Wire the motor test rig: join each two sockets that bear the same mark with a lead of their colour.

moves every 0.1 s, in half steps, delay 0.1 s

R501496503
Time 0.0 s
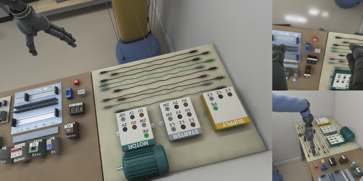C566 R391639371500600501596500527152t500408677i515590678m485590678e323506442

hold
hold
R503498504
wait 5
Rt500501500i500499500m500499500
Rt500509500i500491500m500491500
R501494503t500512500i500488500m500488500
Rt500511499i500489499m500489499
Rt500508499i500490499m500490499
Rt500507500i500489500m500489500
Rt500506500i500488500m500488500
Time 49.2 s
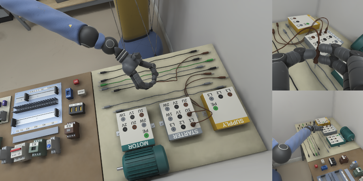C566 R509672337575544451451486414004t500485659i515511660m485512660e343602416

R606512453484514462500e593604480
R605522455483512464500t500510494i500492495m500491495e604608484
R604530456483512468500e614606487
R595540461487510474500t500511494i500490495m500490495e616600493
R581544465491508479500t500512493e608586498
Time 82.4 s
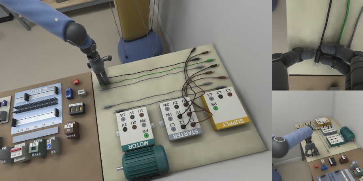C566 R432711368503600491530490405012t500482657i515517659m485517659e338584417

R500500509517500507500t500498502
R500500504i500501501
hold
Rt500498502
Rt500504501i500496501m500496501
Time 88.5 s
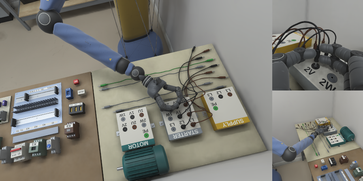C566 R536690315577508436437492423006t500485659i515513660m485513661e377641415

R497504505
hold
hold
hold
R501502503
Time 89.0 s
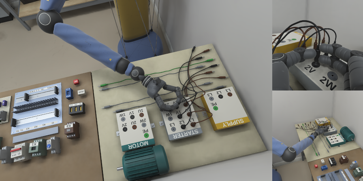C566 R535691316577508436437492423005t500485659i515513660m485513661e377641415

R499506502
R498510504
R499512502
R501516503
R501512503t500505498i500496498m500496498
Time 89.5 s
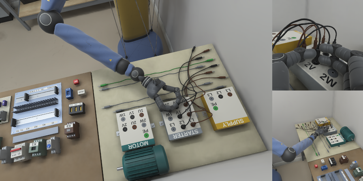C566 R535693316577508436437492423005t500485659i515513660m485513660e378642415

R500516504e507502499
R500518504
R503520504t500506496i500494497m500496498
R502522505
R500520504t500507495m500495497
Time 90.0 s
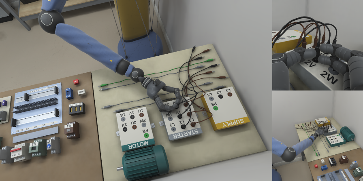C566 R535694316576508436437492423005t500485659i515513660m485512660e379643415

hold
Rt500508495i500493497m500494497
hold
Rt500507496i500494497m500495498
R501508503t500502499i500498499m500498499
R503498504t500499500i500501500m500501500
R504496502t500498500i500502500m500502500
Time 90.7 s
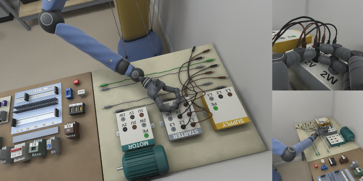C566 R535694316576509436437492423006t500485659i515513660m485512660e379643415

Rt500496500i500503500m500504500
R504490502503500499500i500503500
R506484501504500500500t500497500i500503500m500505501
R507482499506500501500m500504501
R506484501i500501500
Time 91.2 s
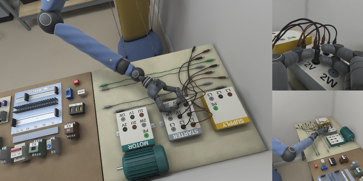C566 R536693315576511436437494423014t500481659i515517660m485516660e378642415

R502488501502500501500t500501500
hold
hold
Rt500505500i500496500m500496500
Rt500505500i500495500m500495500
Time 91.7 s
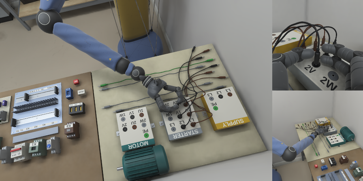C566 R536692315576512436437495423014t500481659i515518660m485517660e378640414

Rt500505500i500495500
Rt500499499i500495500m500501500
Rt500503497i500497498m500497498
Rt500511493i500491495m500490495
Rt500518489i500487492m500485492
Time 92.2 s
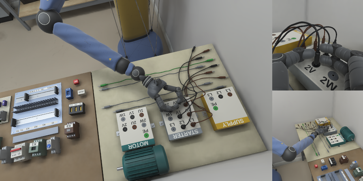C566 R536692315576512436437495423008t500484659i515513660m485515660e377640414

Rt500514492i500490494m500489494
Ri500490495m500489495
R501500503
R501506503
R501510503t500514492i500489494m500488494
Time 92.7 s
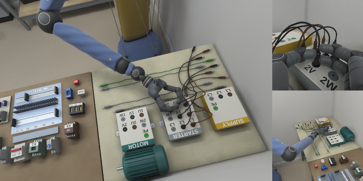C566 R536692315576512436437495423005t500486658i515513659m485514660e378640414

R501512503t500515491i500487493m500486493e506502497
R500516504t500517489i500486492m500485492
R500520504t500518489i500485492m500484492
R500524504
R500522504
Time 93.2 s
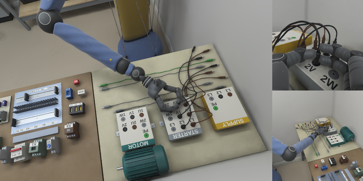C566 R536693315576512436437495423004t500486658i515513659m485513660e378641414

hold
hold
R501508503t500515490i500487492m500486492
R501498503t500506495i500496496m500495496
R501496503t500495500i500505499m500505499
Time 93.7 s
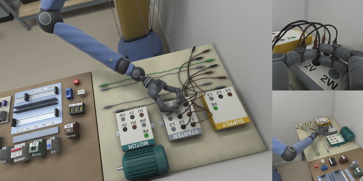C566 R536693315576512436436495423004t500486658i515512659m485513660e378641414

Rt500491502i500509501m500508501
Rt500491502i500510501m500509501
R499494506t500493501i500506501m500506501
R486488517t500498500m500502500
R470476529e462482507
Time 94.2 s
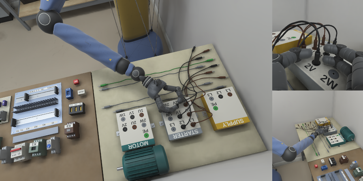C566 R536692315576512436437495423024t500476659i515522660m485522660e378641414

R453450536501498503500t500501500
R447426535503496506500i500499500
R430424523510488515500e408414502
R420436513516480525500e410386494
R410454501518476533500e419378494
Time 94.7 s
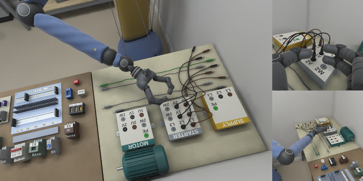C566 R521679323578521441441494420023t500477659i515521660m485522660e360629416

R411474499520474538500e440386492
R409484496520474543500e457394490
R412492495519474545500e474406488
R413500496518474546500e494416481
R415504497516474545500e508424477
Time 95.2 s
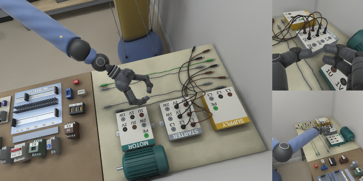C566 R497676323575555463462491408022t500477659i515521660m485522660e345601415

R415510497515474547500e523428471
R413510496514472549500e538430464
R417516498512472550500e550436459
R417520498511472551500
R419526499509474550500
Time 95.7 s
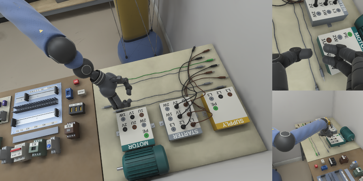C566 R473681322553584486488491401022t500477659i515521660m485522660e349583409

R420530497507474549500
R420540500507474549500e579462459
R423548499504474550500e586472456
R432552499503476545500e581484460
R443556501502480538500
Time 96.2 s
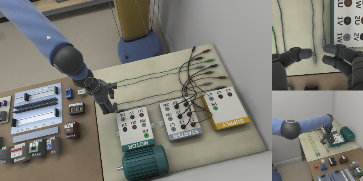C566 R451692321517599499514496401022t500477659i515521660m485522660e364573400

R460550503501486528500
R478542502499490518500
R490524501
hold
hold
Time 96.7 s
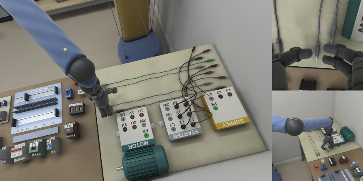C566 R443703321500600500524500403022t500477659i515521660m485522660e374575396

R503496504
hold
hold
R501496503
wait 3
R501508503494502499500
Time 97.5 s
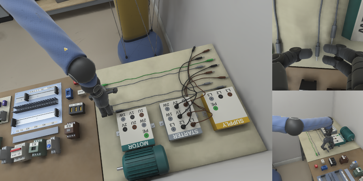C566 R443703321500600500524500403022t500477659i515521660m485522660e374575396

R500522504489502499500t500502499i500499499m500498499
R499530506t500503500i500497500m500497500
R501526503496500498500t500501500i500499500m500499500
R504522502498500499500t500502499i500498500m500498500
R502514501t500499500i500500501m500500501
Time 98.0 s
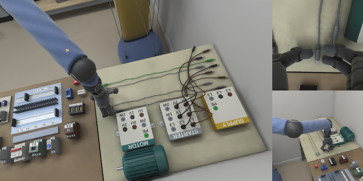C566 R443709322501600495523495403018t500479658i515519659m485520660e372578397

R502504501t500501500i500499500m500498500
Rt500502501i500498501
R500500504t500501500i500499499
Rt500503499i500497499m500497499e509502496
Rt500504498i500496498m500496498
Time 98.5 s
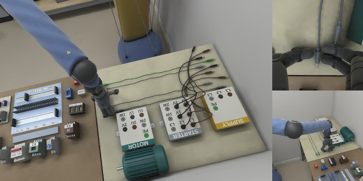C566 R443711321501600495523495403015t500481658i515518660m485519660e372579397

Rm500496498
Rt500503499i500497499m500497499
Rt500502500i500498500m500497500
Rt500502500i500498500
Rt500503500i500498500
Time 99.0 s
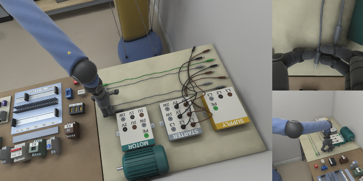C566 R443711321501600495523495403008t500484656i515514658m485515659e372579396

Ri500497499m500497499
Rt500503499
Rt500503499i500497499m500496499
hold
hold
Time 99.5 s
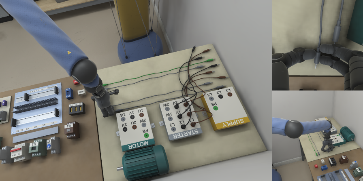C566 R443711322501600495523495403006t500485657i515513659m485514659e372579396

Rt500504499
R501494503t500506498i500495499m500495498
R504476500499500497500t500511494i500491496m500490495
R510452499500502496500t500516491i500486493m500486493
R524426493505508487500t500513492i500488494m500488494
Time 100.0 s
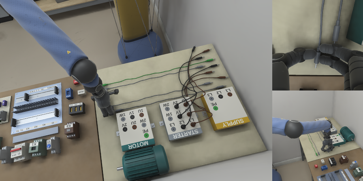C566 R443710321502600495523494403005t500486657i515513659m485514659e372578397

R542412486510514478500t500511494i500490495m500490495e498482499
R557416479508518468500t500512493i500490495m500489495e491488504
R569424474503520461500
R572436473499524456500
R574446472495526454500t500513492i500488494m500487494
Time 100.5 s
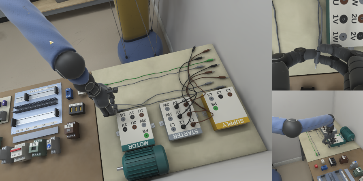C566 R456690317523597498510495401003t500487658i515512659m485513660e367574398

R577454472494526453500
R579462473492526452500t500515491m500487493
R583468473490526451500i500487493m500486493e462560527
R581474474487524452500
R583478473487524452500t500516490i500486492m500485492
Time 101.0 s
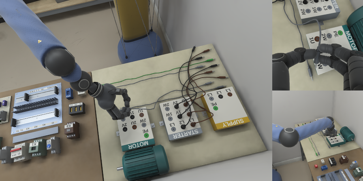C566 R477680308557581484484492402003t500487658i515512660m485513660e357585404

R581484474486526451500
R583488473485526453500t500517489
R582492474482524454500e515592515
R588496473479524454500t500518488i500485491m500484491
R587500475481524455500
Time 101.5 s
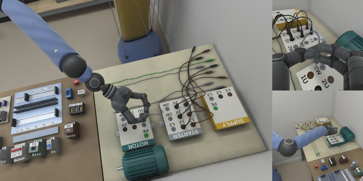C566 R499675300578550462461492408003t500487658i515512660m485513660e356604409

R588510473480526457500
R588518473476526460500e584620509
R582534474480522466500
R573542474483518473500
R553544479487512482500
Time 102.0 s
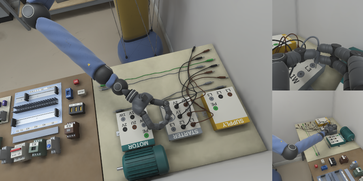C566 R522677291580515442442495419003t500487658i515511660m485513660e373630410

R535540487491508491500
R515524493
hold
hold
hold
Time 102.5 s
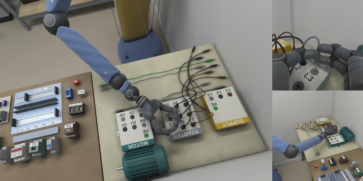C566 R530685287577505436437495423003t500487658i515511660m485513660e386642412

R504506505499502502500
R506514506498500504500e514500496
R506514506498500504500e514500496
R504508502
R504508502
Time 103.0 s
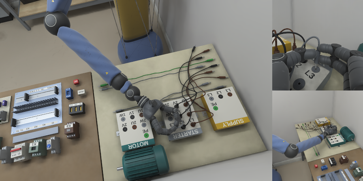C566 R530688287577506436436493423003t500487658i515512660m485513660e387642411

R502504501
R500506504
R498506508
hold
hold
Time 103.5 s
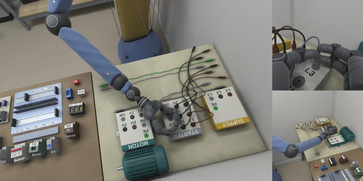C566 R530690287577505436436493423003t500487658i515511660m485513660e388643412

hold
hold
R497504505
R496508507
R496512507
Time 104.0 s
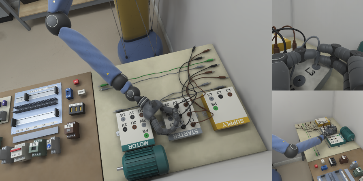C566 R530690288577505436436493423003t500487658i515511660m485513661e388643412

R497516505
R497514505
R497516505
R497522505
R497524505
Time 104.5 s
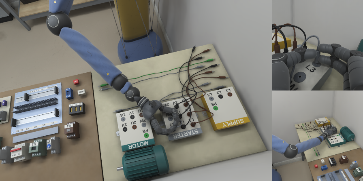C566 R530692288577505436436493423003t500487658i515511659m485513661e389644413

R497528505
R500526504
hold
hold
R500510504t500517488i500487493m500485491
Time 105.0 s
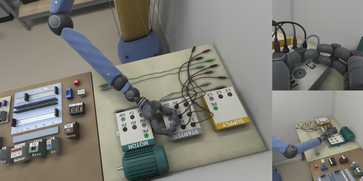C566 R529693288577504436436494423003t500487659i515511659m485513661e390646413

R501498503t500506495i500496497m500495495
R501496503t500494500i500507500m500506498e498490495
Rt500490500i500511501m500510500e503492495
Rt500488501i500512502m500511501
R499492506i500508501m500507501
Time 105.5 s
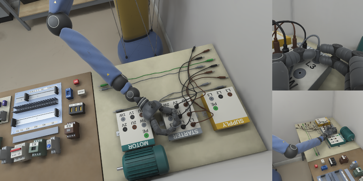C566 R529694288577506436436494423011t500482658i515516659m485517659e389644413

R483484518t500495500i500503500m500502500
R468472530499500502500t500497500
R452448538500498504500t500499500i500499500
R447424539499496511500t500502500e410442501
R435422531495490529500e403406490
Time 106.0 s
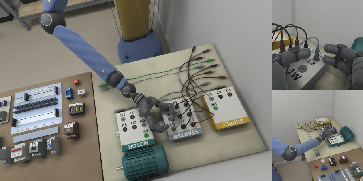C566 R523688293577507436436492423027t500473659i515523660m485523660e378641415

R426432523493482551500e406374480
R420454518488476564500e418362480
R424474518485470569500e443370480
R425488516483464573500e464378478
R429494513483460573500e483386477
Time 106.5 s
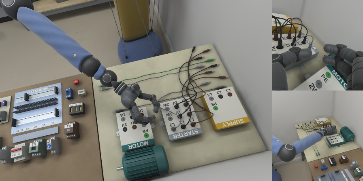C566 R504676300576534446458462417024t500476658i515522660m485523660e355612411

R430502512481456572500e500396475
R431504513482450570500e515402472
R431508513483446568500e533408465
R434508512484442567500e545408463
R436510513488438564500
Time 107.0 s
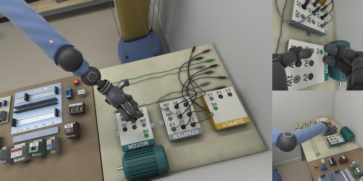C566 R485678303562570464523440423024t500476658i515522660m485523660e354586406

R436510513490436563500
R437512511492432560500
R439512512494428556500
R440516513497426555500e604432461
R443518512501426553500e611436463
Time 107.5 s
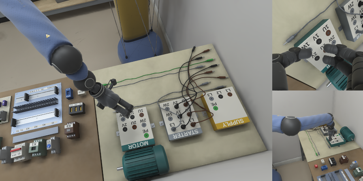C566 R467683307534593485585463464024t500476658i515522660m485523660e368566398

R446522511504430548500e612460466
R451526510506438540500e596500471
R466536509507456529500
R481538506506472519500
R492522502
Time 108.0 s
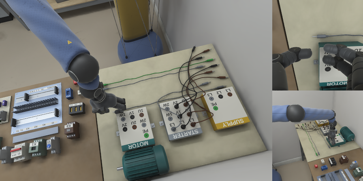C566 R452690310504600499598496518024t500476658i515522660m485523660e388559392

hold
hold
hold
R501500507494500503500
R500506512487500507500
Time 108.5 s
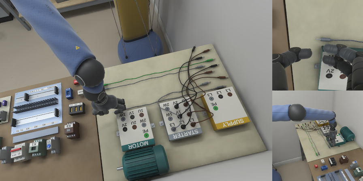C566 R451694310500600500597500523024t500476658i515522660m485523660e392560390

R499510515482500508500
R499512518477500508500
R499518518477500508500
R499528518480500507500e482528504
R499538511485500506500e488548500
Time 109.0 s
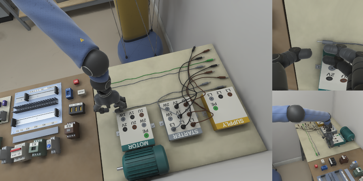C566 R451697312493598484597510523024t500476658i515522660m485523660e387559392

R499544506e499552497
R500538500
R502532501
R502522505
R502512505
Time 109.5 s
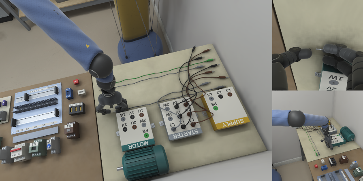C566 R450708313491597478597514522024t500476658i515522660m485523660e386568392

R500504509
R497502519i500501501
R494502528
R492502535i500502502m500500501
R490500538i500503502
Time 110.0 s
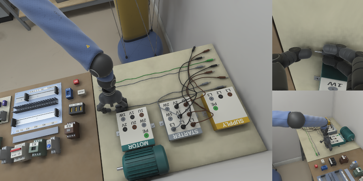C566 R450710316491597478597514522023t500476659i515521659m485522660e384569392

R490500540
R490502538i500504503m500501501e486500504
R490502538
R493502533
R495500527t500501500i500502502m500499500
